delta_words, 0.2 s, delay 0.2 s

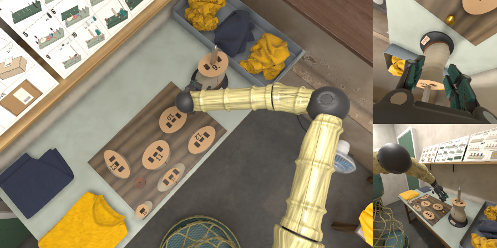R 56 1222 492, 27 79 55, -89 -1 45, 55. Base. Camera 1452, -1 97 26, 100 1 0

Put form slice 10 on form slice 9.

R left 30 down 28 near 25 cw 27 B500500500
